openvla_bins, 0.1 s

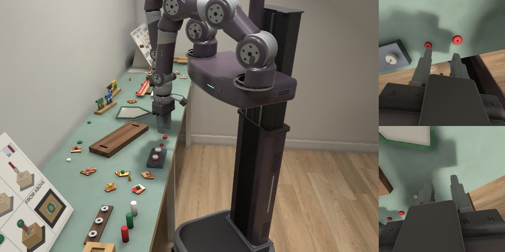R -145 -132 1532, -3 89 46, 48 -39 78, 32. L -104 9 1313, -1 89 45, 51 -38 77, 36. Base. Camera 678, 1 -89 -46

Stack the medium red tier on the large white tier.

130 124 137 127 138 132 86 127 129 138 128 132 131 97 128 128 128
